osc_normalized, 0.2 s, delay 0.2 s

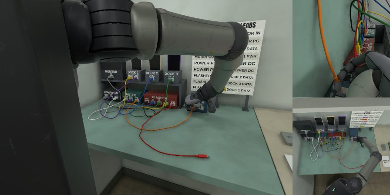R 463 -503 23, 49 -28 -83, 52 86 2, 1, tips 15 28 91, 16 46 92, 6 37 54, -9 35 49. Base. Camera -260 -170 362, 94 -13 -33, -16 -99 -5

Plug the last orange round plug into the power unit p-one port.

[0.014, -0.015, 0.003, 0.000, 0.000, 0.000, 1.00, 0.000, 0.000, 0.000, 0.001, -0.008, 0.000, 0.000, 0.002, -0.007, 0.000, 0.006, -0.005, 0.000, 0.000, 0.000]
